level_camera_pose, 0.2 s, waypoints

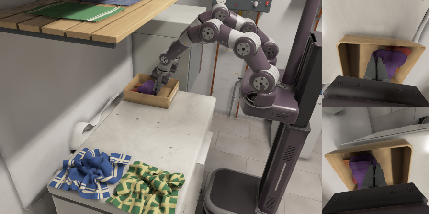R 34 723 1421, -31 95 -2, 90 29 -32, 8. L -8 722 1299, -23 95 22, -90 -29 32, 8. Base. Camera 812, 1 54 84, 100 -2 0
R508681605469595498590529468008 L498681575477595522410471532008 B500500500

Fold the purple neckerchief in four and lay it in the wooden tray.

R510682605470595497591527468005 L499682574478595521409472532005
